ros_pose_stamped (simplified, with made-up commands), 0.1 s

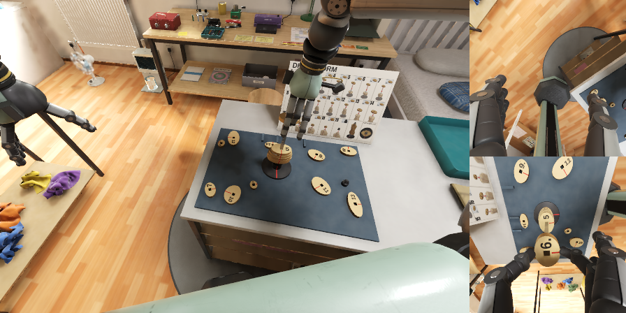R 525 -267 282, 3 11 -99, -95 32 1, 37, tips 0 -29 145, 23 78 145, 0 26 146, -23 79 145. L 495 344 332, 1 1 -100, 40 -92 0, 126, tips 0 76 145, 23 -74 147, 0 -74 147, -23 -74 147. Base. Camera 98 -14 681, 60 -11 -79, -19 -98 0
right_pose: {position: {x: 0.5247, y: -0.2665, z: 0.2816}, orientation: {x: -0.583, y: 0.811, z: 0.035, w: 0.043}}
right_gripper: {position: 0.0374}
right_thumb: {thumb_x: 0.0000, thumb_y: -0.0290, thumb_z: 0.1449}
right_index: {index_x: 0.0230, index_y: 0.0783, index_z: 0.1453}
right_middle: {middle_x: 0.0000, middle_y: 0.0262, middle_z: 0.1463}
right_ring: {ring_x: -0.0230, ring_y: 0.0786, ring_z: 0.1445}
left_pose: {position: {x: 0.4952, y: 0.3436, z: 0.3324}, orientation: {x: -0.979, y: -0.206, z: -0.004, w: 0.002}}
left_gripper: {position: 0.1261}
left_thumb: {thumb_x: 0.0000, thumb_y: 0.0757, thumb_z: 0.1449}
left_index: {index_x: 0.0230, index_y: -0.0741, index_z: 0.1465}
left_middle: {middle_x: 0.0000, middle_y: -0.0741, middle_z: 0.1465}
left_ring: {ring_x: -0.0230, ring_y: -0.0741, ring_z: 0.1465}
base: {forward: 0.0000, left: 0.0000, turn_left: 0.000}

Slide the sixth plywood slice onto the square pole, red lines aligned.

right_pose: {position: {x: 0.5246, y: -0.2669, z: 0.2760}, orientation: {x: -0.583, y: 0.811, z: 0.035, w: 0.042}}
right_gripper: {position: 0.0228}
right_thumb: {thumb_x: 0.0000, thumb_y: -0.0229, thumb_z: 0.1433}
right_index: {index_x: 0.0230, index_y: 0.0782, index_z: 0.1454}
right_middle: {middle_x: 0.0000, middle_y: 0.0161, middle_z: 0.1439}
right_ring: {ring_x: -0.0230, ring_y: 0.0791, ring_z: 0.1439}
left_pose: {position: {x: 0.4953, y: 0.3437, z: 0.3323}, orientation: {x: -0.979, y: -0.206, z: -0.005, w: 0.002}}
